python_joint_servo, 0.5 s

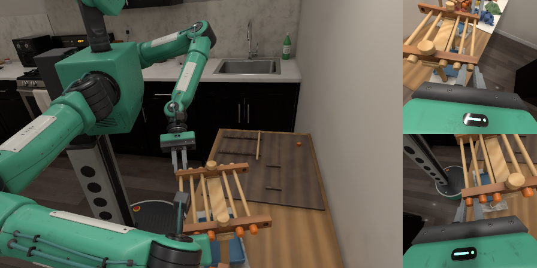R joints 102 101 -108 86 130 -99 72, 355 -617 1032, -5 70 -71, 100 8 0, 17. L joints 107 -18 -115 103 20 -24 -83, 335 -365 1033, 6 -83 -55, -100 -8 0, 17. Torso joints 680. Base. Camera 426 -956 1504, -3 86 -51, 100 -2 -8
right.servo_j([1.787, 1.770, -1.880, 1.505, 2.269, -1.724, 1.256])
right.gripper.move(0.017)
left.servo_j([1.875, -0.319, -2.005, 1.796, 0.355, -0.416, -1.453])
left.gripper.move(0.017)
torso.move(0.680)
base.move(0.000, 0.000, 0.000)

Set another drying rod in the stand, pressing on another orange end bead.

right.servo_j([1.783, 1.762, -1.880, 1.484, 2.271, -1.731, 1.245])
right.gripper.move(0.032)
left.servo_j([1.876, -0.308, -2.006, 1.810, 0.352, -0.418, -1.452])
left.gripper.move(0.032)
